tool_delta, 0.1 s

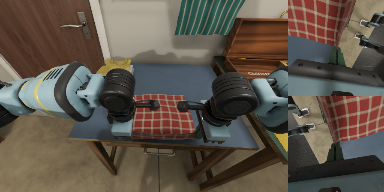R 185 389 197, 0 100 7, 5 -7 100, 2. L -54 386 208, 1 100 8, -5 8 -100, 2. Base. Head 3 46. Camera 1242, 0 72 70, 100 0 0

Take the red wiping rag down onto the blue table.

R500504502503500500503 L500496502497500500502
